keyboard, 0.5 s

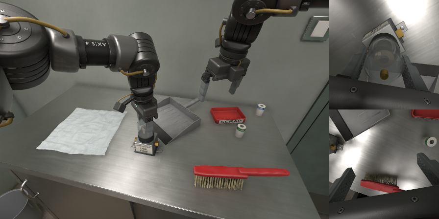R 172 269 453, -6 99 14, 93 0 38, 110. L -70 400 433, 0 100 0, -52 0 86, 59. Camera 510, 0 59 81, 100 0 0

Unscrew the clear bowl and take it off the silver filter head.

L> r1 q56 x6
